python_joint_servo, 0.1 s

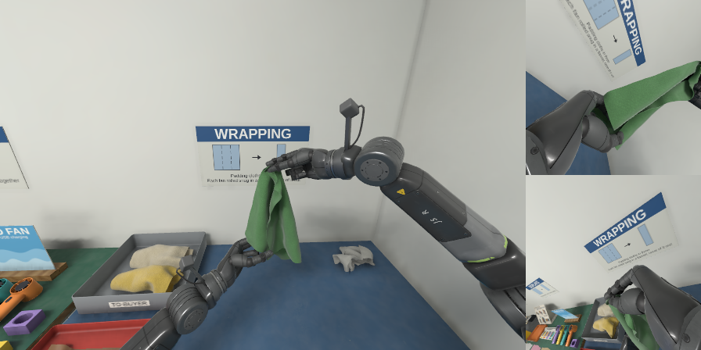R joints 87 41 -49 102 -106 54 -84, 542 -52 1306, 13 94 -31, 99 -13 0, 0, tips 11 47 123, 24 50 126, 6 60 124, -10 43 56, -22 41 51. L joints 37 25 -43 104 45 -11 94, 523 -38 1084, 6 -98 19, -100 -6 -2, 28, tips 15 -25 124, 24 -69 126, 7 -69 125, -10 -40 66, -22 -39 59. Torso joints 296. Base. Head -3 16. Camera 106 -6 1431, 95 -5 -31, -5 -100 0
right.servo_j([1.527, 0.710, -0.859, 1.775, -1.853, 0.949, -1.470])
right.gripper.move(0.000)
right.move_thumb(0.011, 0.047, 0.123)
right.move_index(0.024, 0.050, 0.126)
right.move_middle(0.006, 0.060, 0.124)
right.move_ring(-0.010, 0.043, 0.056)
right.move_little(-0.022, 0.041, 0.051)
left.servo_j([0.647, 0.440, -0.748, 1.818, 0.788, -0.198, 1.646])
left.gripper.move(0.028)
left.move_thumb(0.015, -0.025, 0.124)
left.move_index(0.024, -0.069, 0.126)
left.move_middle(0.007, -0.069, 0.125)
left.move_ring(-0.010, -0.040, 0.066)
left.move_little(-0.022, -0.039, 0.059)
torso.move(0.296)
base.move(0.000, 0.000, 0.000)
head.move(-0.052, 0.280)

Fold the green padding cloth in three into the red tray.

right.move_thumb(0.020, 0.083, 0.103)
right.move_index(0.017, 0.030, 0.115)
right.move_middle(0.005, 0.045, 0.116)
right.move_little(-0.021, 0.041, 0.051)
left.servo_j([0.645, 0.448, -0.764, 1.806, 0.795, -0.173, 1.639])
left.move_middle(0.007, -0.069, 0.126)
left.move_little(-0.021, -0.040, 0.059)
